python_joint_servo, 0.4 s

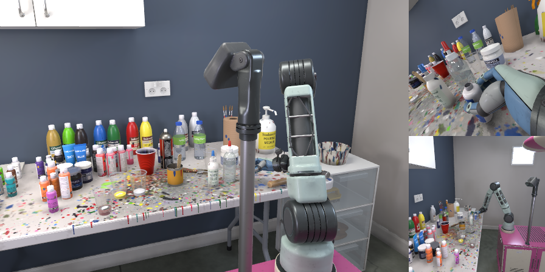R joints 14 23 -17 138 100 76 -84, 731 -99 809, 11 92 -39, 99 -9 5, 27, tips 14 16 105, 18 54 105, 3 56 105, -11 55 102, -24 50 91. Camera -503 531 1358, 91 -32 -28, -33 -94 -1
arm.servo_j([0.246, 0.394, -0.303, 2.403, 1.753, 1.322, -1.473])
arm.gripper.move(0.027)
arm.move_thumb(0.014, 0.016, 0.105)
arm.move_index(0.018, 0.054, 0.105)
arm.move_middle(0.003, 0.056, 0.105)
arm.move_ring(-0.011, 0.055, 0.102)
arm.move_little(-0.024, 0.050, 0.091)

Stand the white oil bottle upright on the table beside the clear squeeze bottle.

arm.servo_j([0.243, 0.409, -0.301, 2.413, 1.771, 1.317, -1.524])
arm.gripper.move(0.012)
arm.move_thumb(0.014, 0.033, 0.101)
arm.move_index(0.017, 0.046, 0.103)
arm.move_middle(0.003, 0.050, 0.104)
arm.move_ring(-0.010, 0.053, 0.102)
arm.move_little(-0.023, 0.050, 0.091)
